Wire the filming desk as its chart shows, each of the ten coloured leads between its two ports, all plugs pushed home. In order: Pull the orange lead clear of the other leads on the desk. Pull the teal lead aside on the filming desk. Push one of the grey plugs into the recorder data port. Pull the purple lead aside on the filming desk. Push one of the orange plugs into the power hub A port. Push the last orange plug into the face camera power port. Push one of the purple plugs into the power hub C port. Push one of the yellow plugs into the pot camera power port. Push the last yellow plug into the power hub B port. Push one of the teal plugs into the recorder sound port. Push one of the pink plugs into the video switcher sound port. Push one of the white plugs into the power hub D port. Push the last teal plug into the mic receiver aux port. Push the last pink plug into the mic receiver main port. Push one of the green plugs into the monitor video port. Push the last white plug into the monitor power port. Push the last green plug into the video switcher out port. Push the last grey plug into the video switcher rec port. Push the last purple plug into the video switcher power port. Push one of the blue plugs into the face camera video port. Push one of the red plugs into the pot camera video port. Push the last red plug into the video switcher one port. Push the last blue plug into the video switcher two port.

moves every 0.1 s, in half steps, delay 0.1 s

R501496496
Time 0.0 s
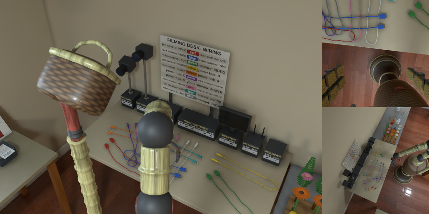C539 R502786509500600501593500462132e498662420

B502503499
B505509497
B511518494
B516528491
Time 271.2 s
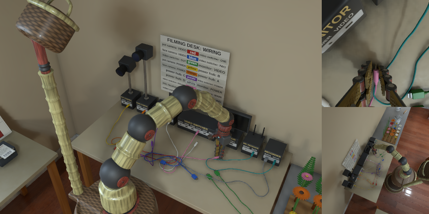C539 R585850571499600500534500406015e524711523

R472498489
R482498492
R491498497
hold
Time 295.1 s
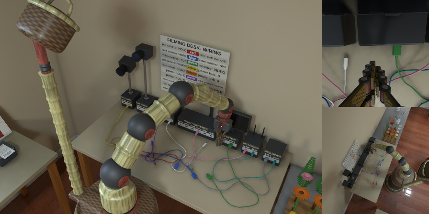C539 R586838583499600500586501449000e521708526

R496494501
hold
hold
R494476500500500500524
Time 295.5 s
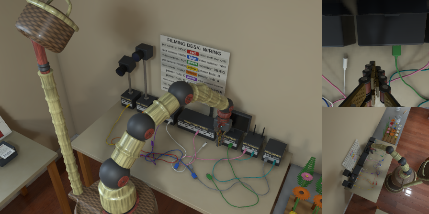C539 R586838583500600500586500449000e521708527

R484456505500502500500
R458450520501506498500
R429462529500510500500
R419476536500512500500
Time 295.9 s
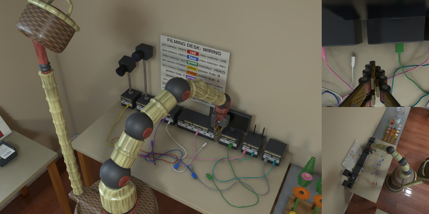C539 R578829587500600500584500446001e514701527

R423488536500512500500
R445500526500510500500
R466504514
R484504503
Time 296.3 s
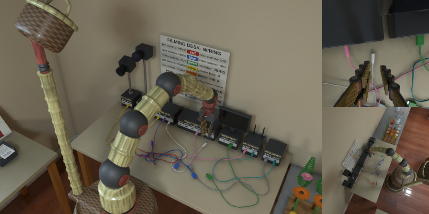C539 R565829594501600500580499440024e508699529

hold
hold
hold
hold
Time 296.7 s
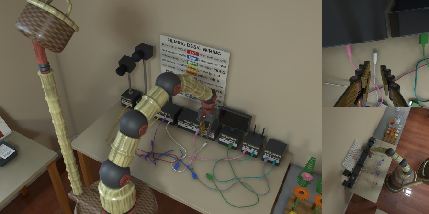C539 R565829594500600500580500440024e508699530

R498516499500504500500
R500538500500506500500
R500558500500506500500
R500562500503506499500
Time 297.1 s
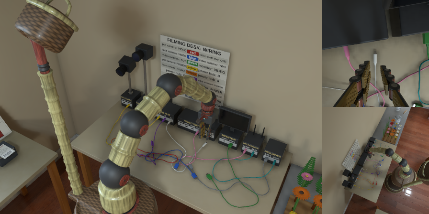C539 R565837594500600500578500437024e510703532

R498558499503506499500
R499548497
R499536497500502500500
R499524497
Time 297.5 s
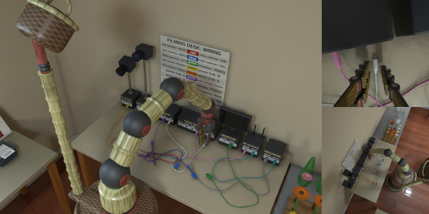C539 R565849594500600500576500435024e513710535

R498508499
hold
hold
R499496497500500500476
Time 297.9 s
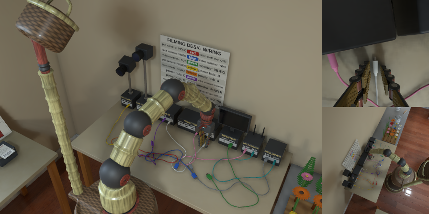C539 R565851595500600501576500435024e513711535

hold
hold
hold
hold
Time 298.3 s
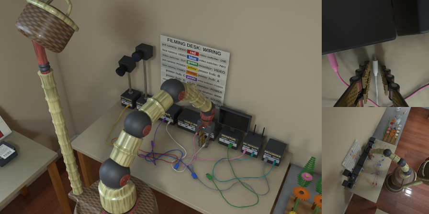C539 R565851595500600501576500435021e513711535

hold
hold
hold
hold
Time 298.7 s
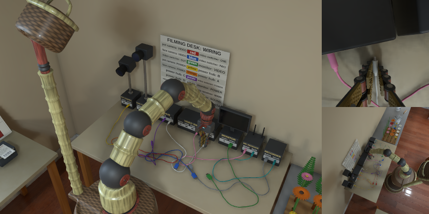C539 R565851595500600501576500435011e513711535

hold
R499478497
R501458498
R513446494500498500500
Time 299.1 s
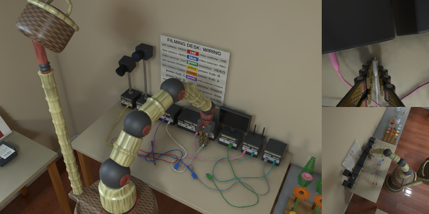C539 R565847595501600501576500435011e512708534

R525450487500494500500
R542468482500492500500
R552488477500490500500
R557498475500488500500
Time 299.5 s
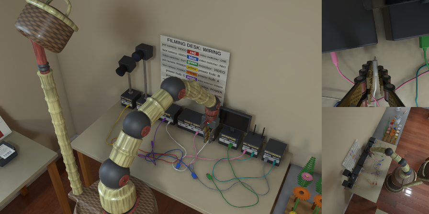C539 R573840591500600501579500439011e515707531

R557500475500488500500
R556498476498490499500
R552500481499490497500
R542502495501492498500
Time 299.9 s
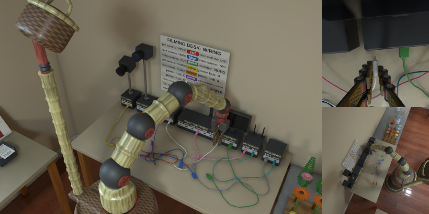C539 R586840586500600500584500446011e522711528

R525508506
R512504508
R501498503
hold
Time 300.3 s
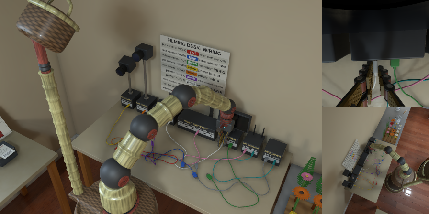C539 R590842587500600500585500447011e524714529

hold
hold
hold
hold
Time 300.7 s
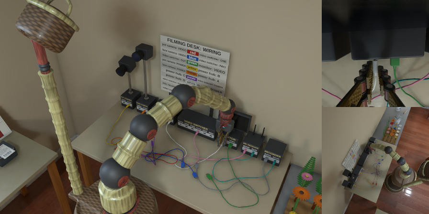C539 R590842587500600500585500447011e524714529

R497498501
hold
R496496499
hold
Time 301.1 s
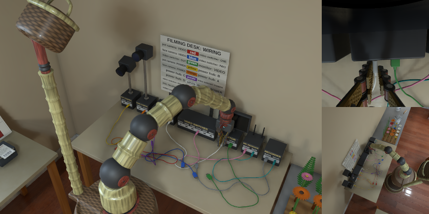C539 R590842587500600500585500447011e524714529

hold
R499496502500498500500
R503494505
R502494507
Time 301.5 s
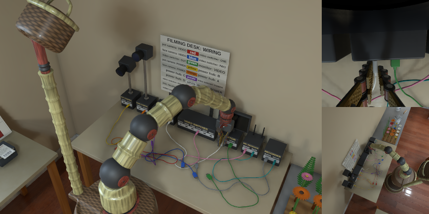C539 R591842588500600500585500448011e524715529

R502496507
R503496509
R506496513
R507496517
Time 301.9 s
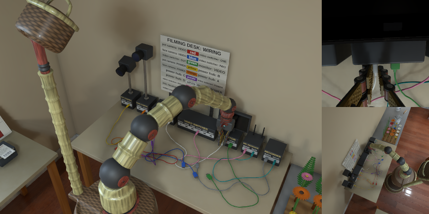C539 R591842589500600500585500448011e525717531

R508496520
R509496518
R504496512
R499496502
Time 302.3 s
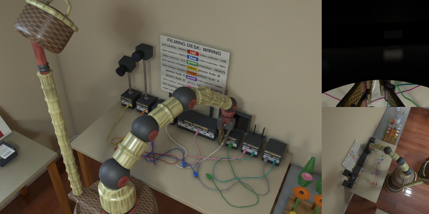C539 R592842590499600499585500448011e525719532

R495496496
R496494494
hold
R495494496
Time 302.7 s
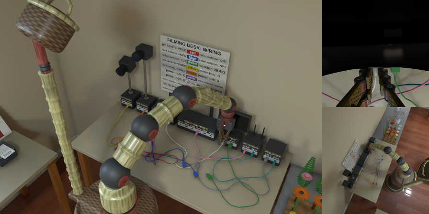C539 R592842590500600500585500448011e525717531

hold
hold
R496494499
R498494499500500500513
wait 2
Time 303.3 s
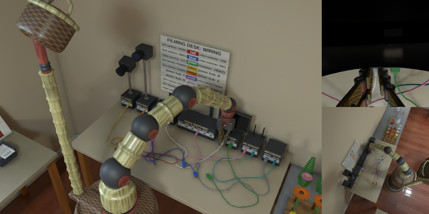C539 R592842590500600500585500448011e525717531

hold
hold
hold
R496494499
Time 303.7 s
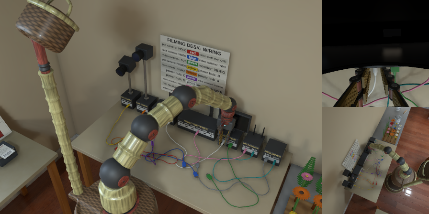C539 R592842590500600500585500448024e525717531

R490476491
R484456478500498500500
R474444451500490500500
R463446427500478500508
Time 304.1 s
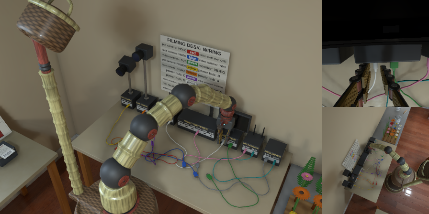C539 R590836587500600500586500449024e522708526

R457456408500460500500
R455470395498444499500
R457476389498436499500
R457476389497434501500
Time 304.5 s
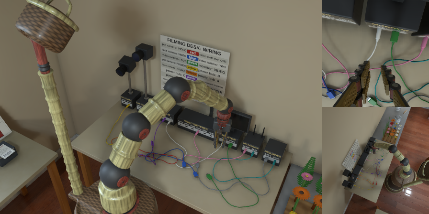C539 R581828566502600501598499481032e514692513

R455476388497434501500
R454478390497434501500
R459486400499440502500
R466498417499452502500
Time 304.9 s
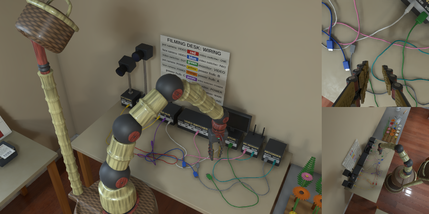C539 R572824545501600501597498524032e508683503

R478516446497470501500
R489526475497484501500
R496518494498494499500
hold
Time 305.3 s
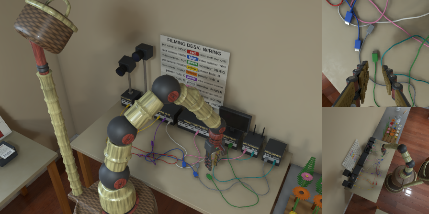C539 R568828533500600501588499548032e506682497

hold
hold
hold
hold
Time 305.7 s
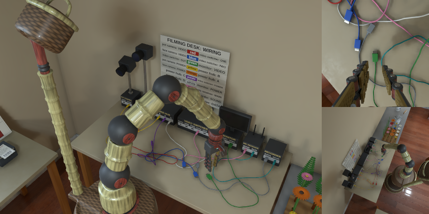C539 R567828533501600501588499548032e506681497

R498518499
R497538497
R495556496501500503500
R495560496
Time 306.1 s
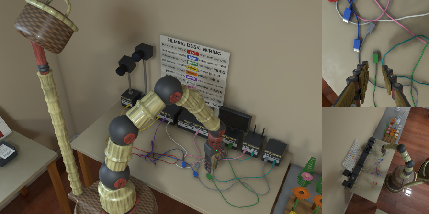C539 R567833532501600501588499548032e508684498

R495560496502500501500
R495550496503500499500
R496534499
R496520499
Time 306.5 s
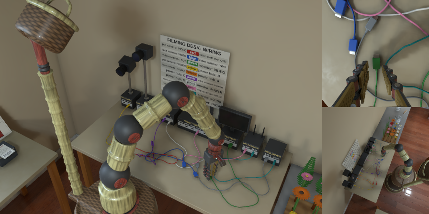C539 R567847532499600502588500548032e516692502

R500510500
R503500503
hold
R500496500
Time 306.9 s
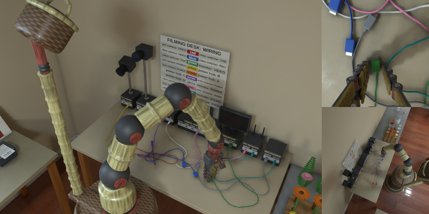C539 R568850532500600502588499548032e517694502

hold
R498496499500500500468
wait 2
R496498499
hold
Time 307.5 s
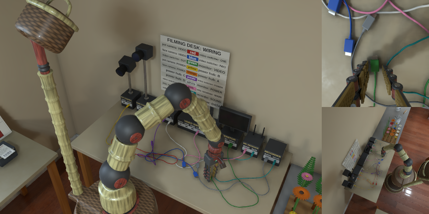C539 R568850533500600502588499548031e517694502

hold
hold
R498496499
hold
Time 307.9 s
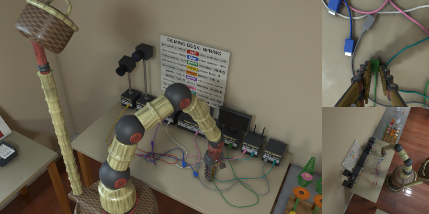C539 R568850532500600502588499548019e517694502

hold
hold
hold
R496474499
R497448501
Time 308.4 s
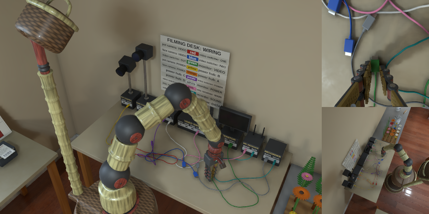C539 R568849532499600502588500548019e516693502

R497422508500504500500
R492412518500510500500
R490422549500522500500
R484446581499538502500
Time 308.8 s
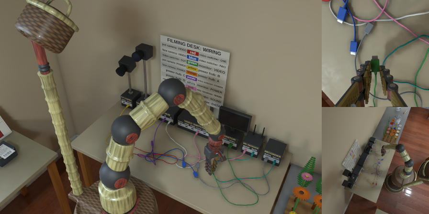C539 R567833536501600503590498543019e507684500

R484472606497548501500
R481490614499552502500
R479502615500554500500
R479504613503554499500
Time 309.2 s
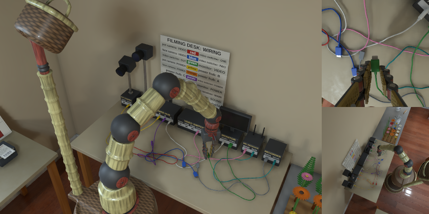C539 R564828559500600501600500508019e506687512

R478508611503554499500
R478514611502552501500
R483522608500548500500
R490526602502544501500
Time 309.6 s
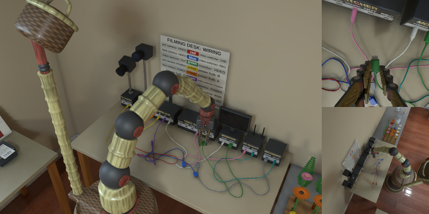C539 R560831584501600500595499468019e506696527

R498532583502532501500
R508532564503520499500
R513528542503510499500
R513520525
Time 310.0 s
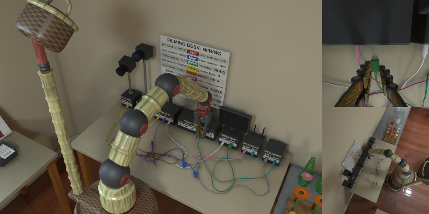C539 R560838600500600499586499449019e507705535

R509510511
hold
hold
hold
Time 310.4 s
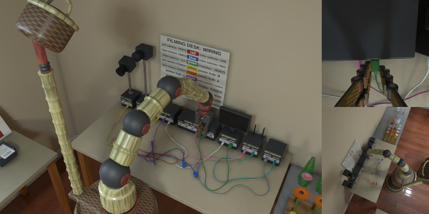C539 R562841604501600500586500449019e509709538

hold
hold
R501498496
hold
hold
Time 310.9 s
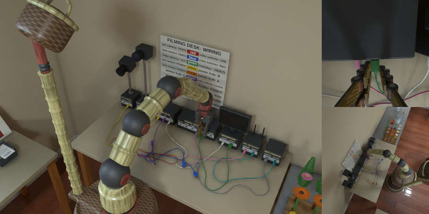C539 R562841604501600500586500449019e509709538

hold
R499494502502502501500
R503494505
R504494506
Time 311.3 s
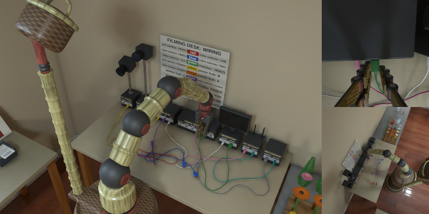C539 R563841605500600501585500448019e509709538

R504496506
R506496508
R506498513
R510498516
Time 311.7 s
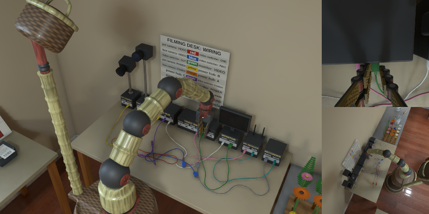C539 R563841606500600500585500448019e510710539

R511498518
hold
hold
R501498503
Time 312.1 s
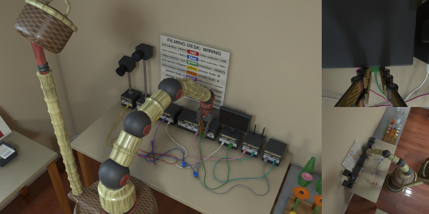C539 R564841607499600499585500448019e511713540

R497496495
hold
R497496495
R497496495
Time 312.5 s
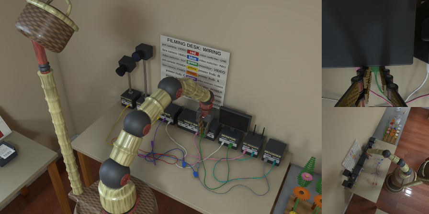C539 R564841607500600501585500448019e510711539

hold
hold
R499496497
R499496497500500500513
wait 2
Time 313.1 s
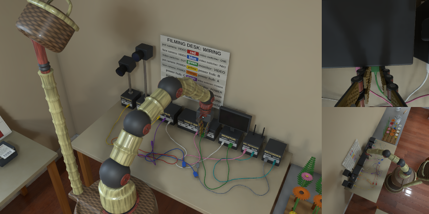C539 R564841607500600501585500448019e510711539

hold
hold
hold
R499494497
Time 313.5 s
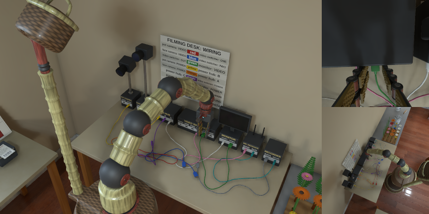C539 R564841607500600501585500448032e510711539

R496480492
R489464482
R480454458500496500500
R475452435500492500497
